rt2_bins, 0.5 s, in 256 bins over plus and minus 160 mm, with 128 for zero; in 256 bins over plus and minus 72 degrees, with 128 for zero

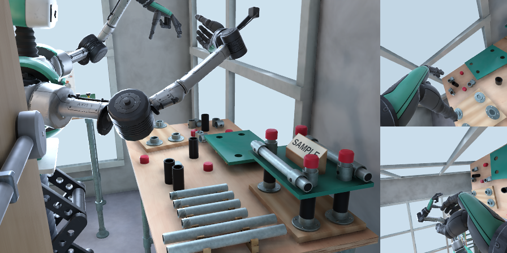R 553 -83 521, -44 77 47, 57 64 -51, 35, tips 15 22 124, 21 71 126, 4 72 125, -12 72 122, -27 74 110. L 519 282 459, 0 0 -100, -100 0 0, 96, tips 15 12 123, 24 -105 124, 6 -106 125, -10 -40 66, -22 -39 60. Base. Camera 183 -1182 566, 27 91 -32, 96 -29 -3

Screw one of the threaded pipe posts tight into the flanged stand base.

0 135 124 124 147 158 121 163 128 128 128 128 128 128 128 128 128 128 128 128 128 128 128 128 128 128 128 128 128 0 128 128 128 128 128 128 128 128 128 128 128 128 128 128 128 128 128 128
